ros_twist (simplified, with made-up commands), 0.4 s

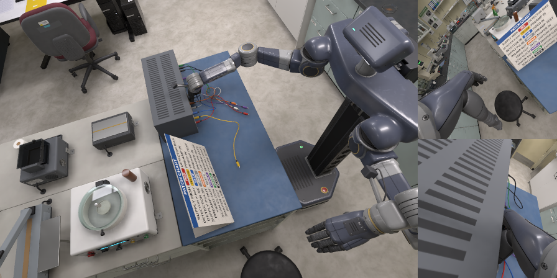R 645 -403 940, 21 16 -96, -16 -97 -20, 0, tips 16 35 106, 19 55 108, 6 45 62, -10 43 55, -22 42 50. L 377 432 1260, 0 0 -100, -100 0 0, 96, tips 15 12 123, 21 -106 124, 4 -106 125, -13 -107 122, -28 -104 102. Base. Camera 640 437 1994, -2 -47 -88, -96 27 -12

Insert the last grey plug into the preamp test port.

right_twist: {linear: {x: 0.000, y: 0.000, z: 0.000}, angular: {x: 0.00, y: 0.00, z: 0.00}}
right_gripper: {position: 0.009}
right_thumb: {thumb_x: -0.006, thumb_y: -0.058, thumb_z: 0.023}
right_index: {index_x: -0.010, index_y: 0.063, index_z: 0.024}
right_middle: {middle_x: 0.000, middle_y: -0.002, middle_z: 0.020}
right_ring: {ring_x: 0.001, ring_y: -0.006, ring_z: 0.022}
right_little: {little_x: 0.002, little_y: -0.006, little_z: 0.018}
left_twist: {linear: {x: -0.001, y: 0.001, z: 0.000}, angular: {x: 0.00, y: 0.00, z: 0.00}}
left_gripper: {position: 0.096}
left_thumb: {thumb_x: 0.000, thumb_y: 0.000, thumb_z: 0.000}
left_index: {index_x: 0.000, index_y: 0.000, index_z: 0.000}
left_middle: {middle_x: 0.000, middle_y: 0.000, middle_z: 0.000}
left_ring: {ring_x: 0.000, ring_y: 0.000, ring_z: 0.000}
left_little: {little_x: 0.000, little_y: 0.000, little_z: 0.000}
cmd_vel: {linear: {x: 0.000, y: 0.000}, angular: {z: -0.003}}
